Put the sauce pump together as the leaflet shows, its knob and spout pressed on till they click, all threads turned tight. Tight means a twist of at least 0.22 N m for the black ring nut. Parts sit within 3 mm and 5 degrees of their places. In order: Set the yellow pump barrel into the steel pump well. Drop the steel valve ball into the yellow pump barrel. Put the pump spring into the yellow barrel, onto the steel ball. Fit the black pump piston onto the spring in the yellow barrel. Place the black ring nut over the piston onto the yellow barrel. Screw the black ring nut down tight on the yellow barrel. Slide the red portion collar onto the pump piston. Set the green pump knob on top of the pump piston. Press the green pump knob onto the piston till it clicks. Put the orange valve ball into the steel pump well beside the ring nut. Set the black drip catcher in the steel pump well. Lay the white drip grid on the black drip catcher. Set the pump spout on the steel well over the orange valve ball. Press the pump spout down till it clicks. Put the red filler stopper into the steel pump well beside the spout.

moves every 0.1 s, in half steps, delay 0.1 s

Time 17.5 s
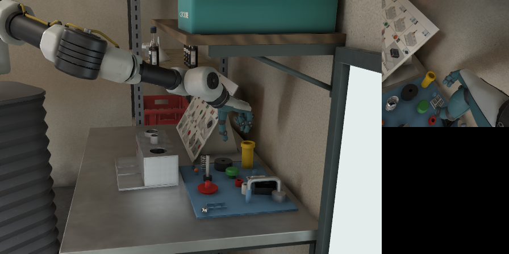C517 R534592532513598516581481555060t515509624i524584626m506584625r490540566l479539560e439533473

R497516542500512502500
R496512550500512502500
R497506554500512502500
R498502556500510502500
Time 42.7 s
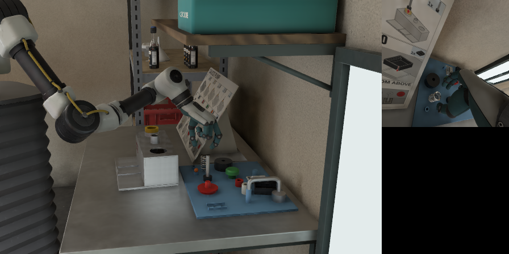C517 R512608549500600500596500473041t515519625i524575625m506576625r490541566l479539560e425576508

hold
hold
hold
R496510499
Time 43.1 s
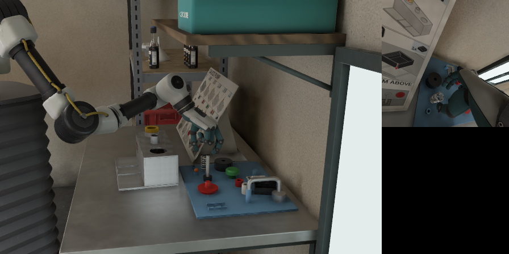C517 R513610549500600500596500473041t515519625i524575625m506576625r490541566l479539560e424576509

R495524495t500506500i500496500m500495500
R497528495
R498520498t500506500i500496500m500495500
Rt500505500i500496500m500495500
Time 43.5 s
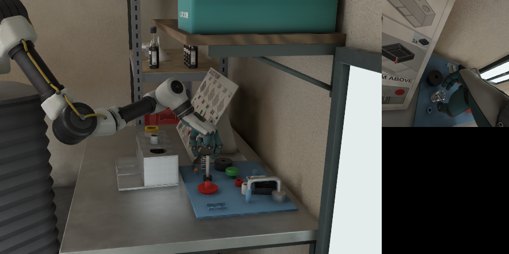C517 R512615548500600500596500473033t515524625i524572625m506571625r490541566l479539560e422577509

Rt500505500i500496500m500495500
R498496500500500500500t500505500i500496500m500495500
Rt500505500i500496500m500495500
Rt500505500i500496500m500495500
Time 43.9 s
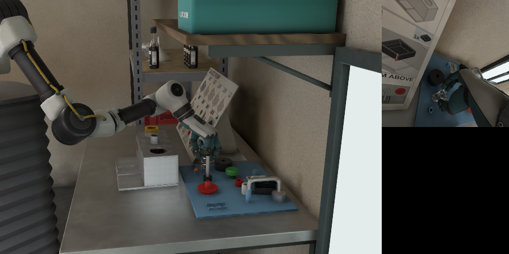C517 R512616549500600500596500473023t515529625i524567625m506566625r490541566l479539560e422577509

Rt500500499i500495500m499500500
Rt500504499i500499500m500499499
Rt501509497i499498499m500497498r500500498l500501498
Rt501513497i499497499m500495498r500500497l501500497
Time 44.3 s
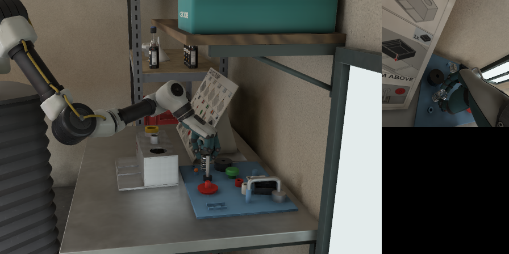C517 R512616548500600500596500473021t515529625i524565626m506565625r490541566l479539560e422577509

R498488500t501509498i499497499m500496499
R497468503r500500497l501500497
R486448511500494500500i499496499r500500497
R466436524500486500500t501508498l500500497
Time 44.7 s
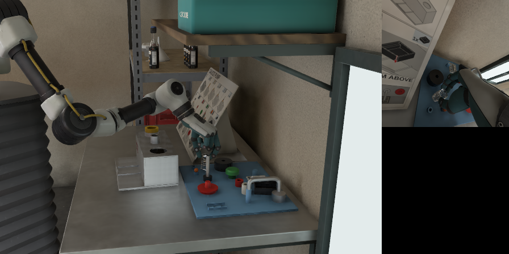C517 R512612549500600500596500473020t515531624i524566625m506565625r490541563l479539556e423577508

R446430536500476500500i500495499m500495498r500500497l500500498
R436426543500470500500t501509497l500500498
R429426542500466500500t501510497r500500497l500501498
R424428539500464502500t501511497i499495498m500494498l500501498
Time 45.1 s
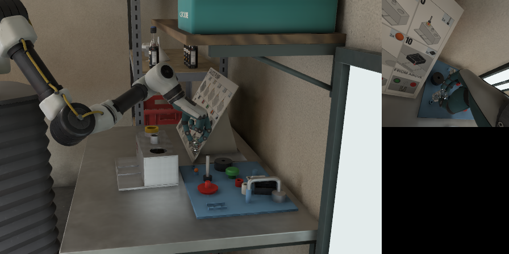C517 R500596557501600500600499493019t515531624i524566625m506564625r490540559l479540553e422577504

R420436538500468502500r500501498
R412444539500470502500l500501499
R406454541500474502500r499501499l500501499
R406460541498476500500
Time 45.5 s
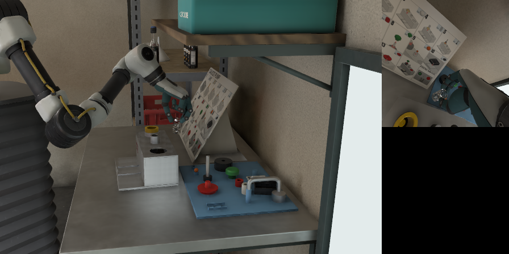C517 R483585564500600500599500514019t515531624i524566625m507564625r490541557l479541552e417580506

R416468537500482500500
R433484529500486502500i499495499r500501499l500501499
R457498519500492502500
R480506511
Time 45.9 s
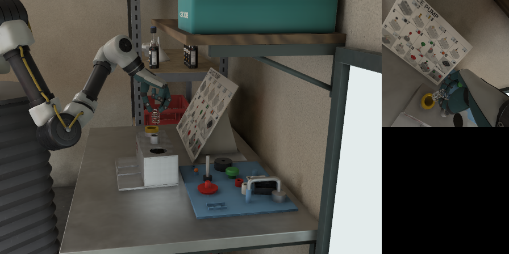C517 R469582569500600500597500524019t515531624i524566625m507564625r490542556l478542551e407587518

R493510504500498500500
R498508500
R498504502
R498500502
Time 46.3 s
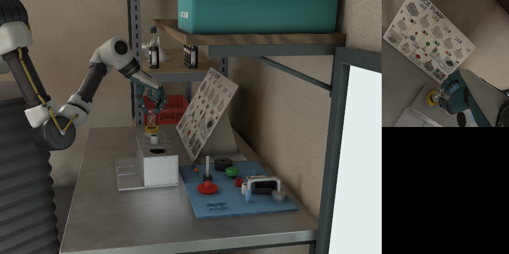C517 R468584569500600500597500525019t515531624i524566625m507564625r490542556l478542551e405587518

hold
hold
hold
R500506500
R500512500500502502500
